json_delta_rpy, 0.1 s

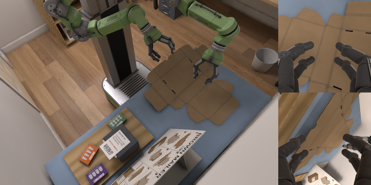R 409 0 130, 65 15 -74, 53 60 59, 76, tips 18 -46 147, 18 46 146, -18 46 146, -18 -46 146. L 629 35 96, 8 -56 -82, -97 -24 8, 44, tips 18 30 147, 18 -30 147, -18 -30 147, -18 30 147. Base. Camera 903 -532 939, -44 29 -85, 67 74 -9

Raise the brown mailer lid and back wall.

{"right": {"position": {"x": 1.0, "y": 0.1, "z": 1.0}, "rotation": {"roll": -7.7, "pitch": -2.1, "yaw": 5.8}}, "left": {"position": {"x": 2.4, "y": 12.3, "z": 1.6}, "rotation": {"roll": -1.9, "pitch": 1.5, "yaw": 4.1}}}
